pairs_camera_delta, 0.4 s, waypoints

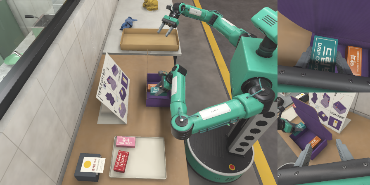R 170 -418 1309, -54 84 2, -73 -49 48, 60. L 119 -12 1236, -59 53 61, 5 -73 68, 56. Base. Camera 1801, -1 -68 -73

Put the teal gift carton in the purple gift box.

R: position x=+0 y=-1 z=+0 | L: position x=+1 y=-37 z=+35 rotation rx=+0.2 ry=+0.0 rz=+0.2 grip=-8 | base forward=+0 left=+0 turn_left=+0.0
